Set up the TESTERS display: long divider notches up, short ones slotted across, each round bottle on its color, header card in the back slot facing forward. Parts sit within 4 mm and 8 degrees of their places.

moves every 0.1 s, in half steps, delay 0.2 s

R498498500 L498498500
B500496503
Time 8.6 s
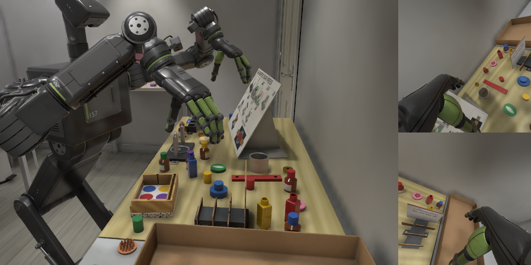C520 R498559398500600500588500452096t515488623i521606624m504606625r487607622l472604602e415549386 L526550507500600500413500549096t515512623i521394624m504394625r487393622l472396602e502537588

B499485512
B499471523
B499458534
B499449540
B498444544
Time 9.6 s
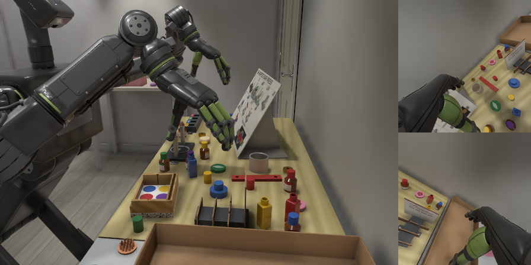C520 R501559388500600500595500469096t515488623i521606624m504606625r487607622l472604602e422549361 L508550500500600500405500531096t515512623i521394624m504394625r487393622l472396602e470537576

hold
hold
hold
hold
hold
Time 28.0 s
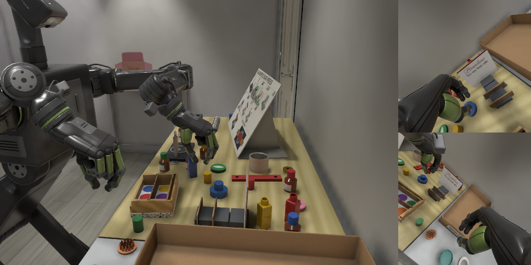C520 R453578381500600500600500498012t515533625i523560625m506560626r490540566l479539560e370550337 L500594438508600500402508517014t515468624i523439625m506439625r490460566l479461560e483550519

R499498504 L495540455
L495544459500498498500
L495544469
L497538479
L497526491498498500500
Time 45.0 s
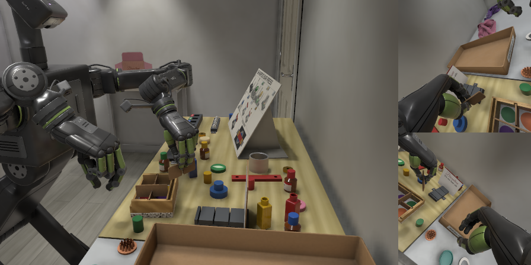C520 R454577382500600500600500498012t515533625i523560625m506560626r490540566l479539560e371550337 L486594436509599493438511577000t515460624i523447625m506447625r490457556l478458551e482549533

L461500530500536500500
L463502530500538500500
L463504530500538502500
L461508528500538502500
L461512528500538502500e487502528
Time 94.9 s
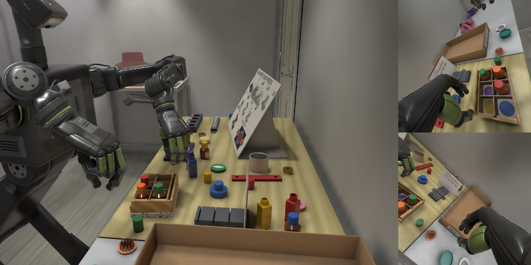C520 R454577382500600500600500498012t515533625i523560625m506560626r490540566l479539560e371550337 L480599460500600500448500585036t515478624i524428626m506427625r490459566l478461560e476546555

L526498591500464500500e450502569
L525500593500464500500e447506564
L525502593502464498500e446506560
L525512585502466498500
L520528574502470500500
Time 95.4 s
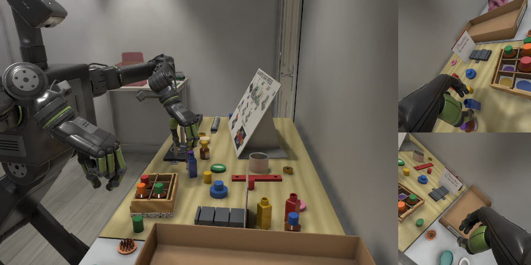C520 R454577382500600500600500498012t515533625i523560625m506560626r490540566l479539560e371549337 L487599485501600501422500563036t515478624i524428626m506427625r490459566l478461560e463547575

L513532547500482500500
L505532519
L501520504500498500500
hold
hold
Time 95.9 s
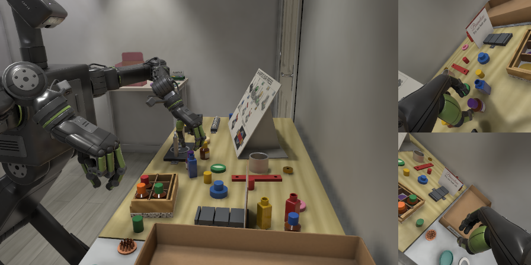C520 R454577382500600500600500498012t515533625i523560625m506560626r490540566l479539560e371550337 L491606498501600501412500548036t515478624i524428626m506427625r490459566l478461560e453550585

L498498500
hold
hold
hold
L498498498
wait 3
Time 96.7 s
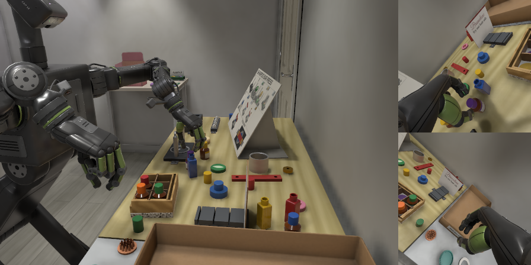C520 R454577382500600500600500498012t515533625i523560625m506560626r490540566l479539560e371550337 L491607498501600501412500548036t515478624i524428626m506427625r490459566l478461560e453551584

L500506500
L500514500
L500520502
L500520502t500499500i500501500
L500518500t500494499i500503499m500502499r500500499l500500499
L500516500t500497500i500503500m500503500r500501500l501500500
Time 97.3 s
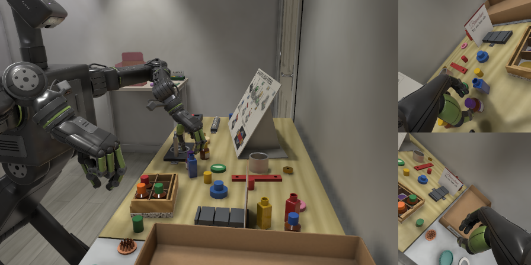C520 R454577382500600500600500498012t515533625i523560625m506560626r490540566l479539560e371550337 L491610497501600501412500548036t515478624i524428626m506427625r490459566l478461560e454552584

L498510502t500496500i500502500m500502500r500500499
Lt500501500m500502500r500500501
Lm500501500
L500498500t500496500i500505500m500504500
Lt500496500
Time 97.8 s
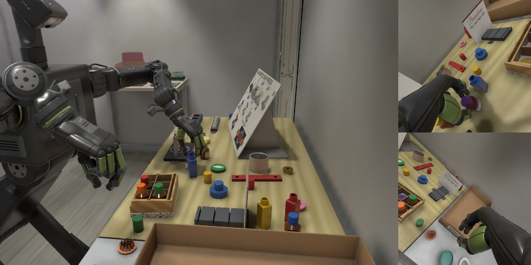C520 R454577382500600500600500498012t515533625i523560625m506560626r490540566l479539560e371550337 L491613498501600501412500548029t515474624i524431625m506430625r490460566l479461560e454553584

Lt500496500i500505500m500504500
Lt500496500i500505500m500504500
Li500505500m500504500
Lt500501500i500501500m500504500
Lt500499499i500502499m500499500
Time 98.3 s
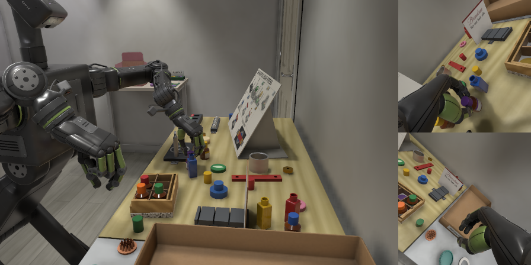C520 R454577382500600500600500498012t515533625i523560625m506560626r490540566l479539560e371550337 L491613498501600501412500548020t515471624i524436626m506435625r490460567l479461560e454553584

Lt501493499i499504499m500501500r500500499l500500499
Lt501488497i499506498m500503498r500500497l500500497
Lt501488497m500505498
Lt501488497i499507498r500500497l501500497
Lr500500497l501500497
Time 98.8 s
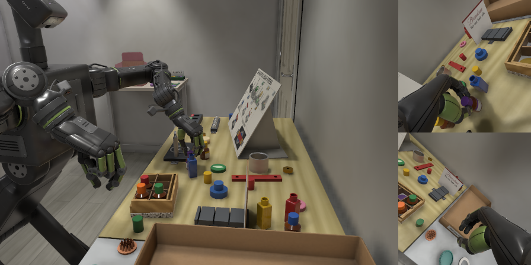C520 R454577382500600500600500498012t515533625i523560625m506560626r490540566l479539560e371550337 L491613498501600501412500548017t515470624i524438625m506437625r490460565l479461558e454553584

Lr500500497
Lr500500497l500500498
Lr500500497l500500498
L498496500
L498480500r500499497l500499498
L498460502
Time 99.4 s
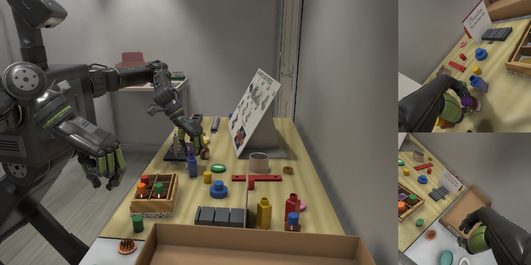C520 R454577382500600500600500498012t515533625i523560625m506560626r490540566l479539560e371550337 L491613498501600501412500548016t515469624i524438626m506437625r491460560l479461554e454553584

L498434502502500500500
L496414497502502500500r499499499l500499499e500466498
L491408480500504500500e512458486
L484416459500508500500
L474446433500512500500t502487496i499508498m499506498r500498499l500499500
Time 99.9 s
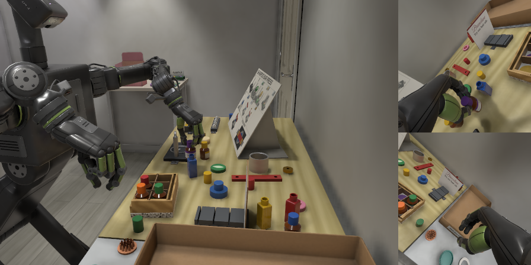C520 R454577382500600500600500498012t515533625i523560625m506560626r490540566l479539560e371550337 L491600497501600502412500548016t515469624i524438626m506437625r490459557l479460551e453549584

L468476414500514500500
L465492405500516500500
L465496403500516500500m500505498
L465498405500516500500e554478405
L463498403498516500500
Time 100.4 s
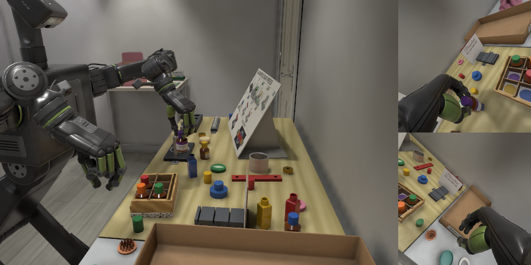C520 R454577382500600500600500498012t515533625i523560625m506560626r490540566l479539560e371550337 L484588479501600502418500558016t515469624i525438626m506438625r490457556l478458551e466541570

L463498405498516500500
L462504409500516500500
L468520422500514500500
L475536439498512500500
L487538467e510518463
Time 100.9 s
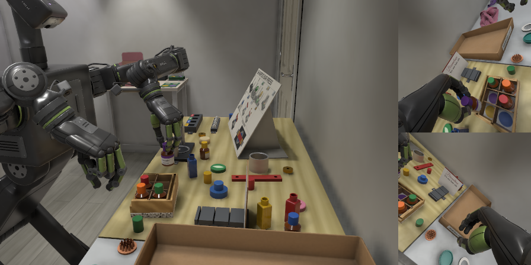C520 R454577382500600500600500498012t515533625i523560625m506560626r490540566l479539560e371550337 L475589453501600502428499569016t515469624i525438626m506438625r490457556l478458551e479537543

L494532489
L498518500
hold
hold
hold
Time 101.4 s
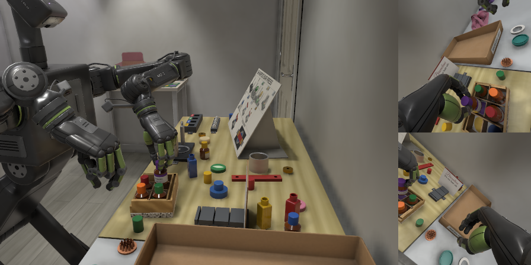C520 R454577382500600500600500498012t515533625i523560625m506560626r490540566l479539560e371549337 L471598444501600502431500573016t515469624i525438626m506438625r490457556l478458551e482541533

hold
L499496504
L499496506
hold
hold
hold
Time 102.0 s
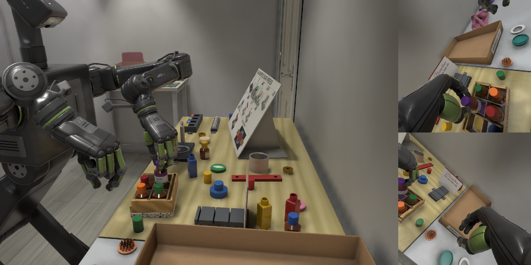C520 R454578382500600500600500498012t515533625i523560625m506560626r490540566l479539560e371549337 L471597444502600502431500573016t515469624i525438626m506438625r490457556l478458551e482541533

L500504502496500501500
L501510504493500503500
L499520506i498509497
L499528504
L498536502
L498538502
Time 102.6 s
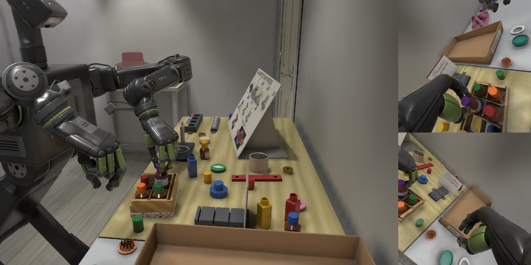C520 R454577382500600500600500498012t515533625i523560625m506560626r490540566l479539560e371549337 L472601444500600499431501573016t515469624i524438626m506438625r490457556l478458551e482544535

L500532502498500500500
L500522502t501491498i499506498m500504499
L499510504t500497499i499502499m500501499
Lt500501500i500499500m500499500
Lt500503500i500497500m500497500
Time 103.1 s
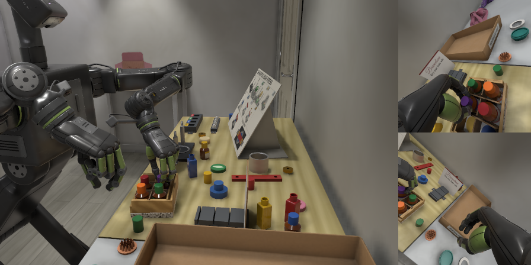C520 R454578382500600500600500498012t515533625i523560625m506560626r490540566l479539560e371549337 L472609444500600498431501573016t515469624i524438626m506438625r490457556l478458551e482550535

Lt500504500i500495500m500495500
Lt500506500i500492500m500493500r500502504l500502504
Lt500504500i500494500m500496500r500501503l500501503
Li500497500r500502506l501502505
Lr500501504l500500503
